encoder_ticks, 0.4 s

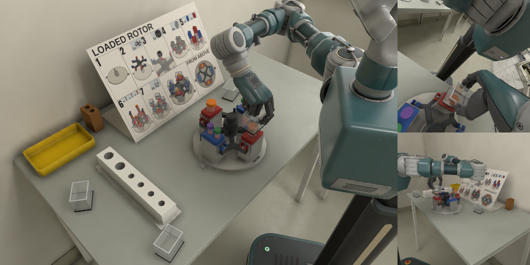R joints 83 67 -76 133 130 -93 -80, 263 -152 968, -1 0 -100, -86 50 0, 40, tips 15 18 124, 24 73 125, 6 74 125, -10 43 56, -22 42 51. Torso joints 633. Base. Camera 263 551 1583, 17 -69 -71, -97 -23 -1
2994,2806,1183,3557,3529,995,1134,40,15,18,124,24,73,125,6,74,125,-10,43,56,-22,42,51,633,0,0,2048

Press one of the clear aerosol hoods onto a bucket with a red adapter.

2941,2812,1158,3562,3464,1028,1108,25,16,42,119,23,61,123,5,61,121,-10,43,55,-22,42,51,633,0,0,2048
